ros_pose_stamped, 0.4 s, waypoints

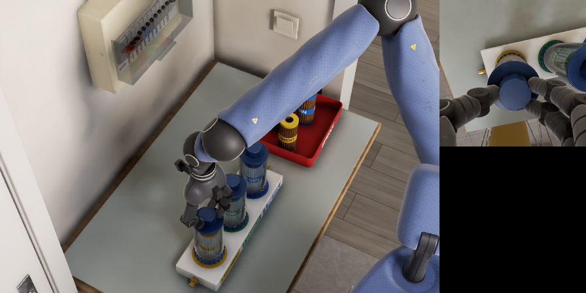R 510 187 1090, 1 -4 -100, 22 -98 4, 32, tips 0 -27 176, 15 29 178, -15 26 178. Camera -287 648 2472, 54 -34 -77, -55 -84 -1
pose: {position: {x: 0.5099, y: 0.1871, z: 1.0897}, orientation: {x: 0.994, y: 0.109, z: 0.004, w: 0.018}}
gripper: {position: 0.0320}
thumb: {thumb_x: 0.0000, thumb_y: -0.0272, thumb_z: 0.1758}
index: {index_x: 0.0152, index_y: 0.0285, index_z: 0.1779}
middle: {middle_x: -0.0152, middle_y: 0.0260, middle_z: 0.1776}

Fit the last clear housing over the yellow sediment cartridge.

pose: {position: {x: 0.5127, y: 0.1878, z: 1.0877}, orientation: {x: 0.976, y: -0.215, z: -0.002, w: 0.020}}
gripper: {position: 0.0177}
thumb: {thumb_x: 0.0000, thumb_y: -0.0012, thumb_z: 0.1649}
index: {index_x: 0.0152, index_y: 0.0051, index_z: 0.1700}
middle: {middle_x: -0.0152, middle_y: 0.0060, middle_z: 0.1706}
